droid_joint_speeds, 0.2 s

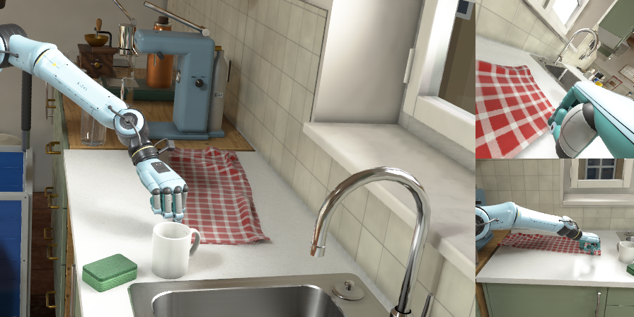R joints -47 23 12 77 -45 25 56, 872 606 18, 24 11 -97, 88 40 26, 0, tips 25 52 96, 20 57 148, 7 52 88, -12 48 79, -26 46 71. Camera 2249 284 711, -89 30 -34, 28 95 11

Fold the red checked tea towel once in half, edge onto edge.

[0.00, 0.00, 0.00, 0.00, 0.00, 0.00, 0.00, 1.00, 0.000, 0.000, 0.000, 0.000, 0.000, 0.000, 0.000, 0.000, 0.000, 0.000, 0.000, 0.000, 0.000, 0.000, 0.000]
